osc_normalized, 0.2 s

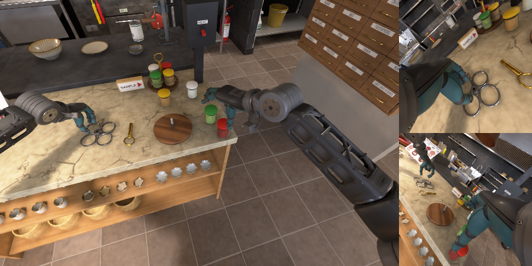R 653 81 199, 18 29 -94, 49 80 34, 96, tips 15 -12 123, 24 105 124, 6 106 125, -10 40 66. L 572 568 76, 0 0 -100, -94 -33 0, 37, tips 15 -21 124, 24 -72 126, 6 -73 125, -10 -40 66. Head 16 52. Camera 233 21 627, 60 17 -78, 27 -96 0

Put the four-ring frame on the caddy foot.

[0.000, 0.000, 0.000, 0.000, 0.000, 0.000, -1.00, 0.000, 0.000, 0.000, 0.000, 0.000, 0.000, 0.000, 0.000, 0.000, 0.000, 0.000, 0.000, 0.069, 0.011, -0.161, 0.000, 0.000, 0.000, 0.24, 0.000, 0.000, 0.000, 0.000, 0.000, 0.000, 0.000, 0.000, 0.000, 0.000, 0.000, 0.000, 0.000, 0.000]
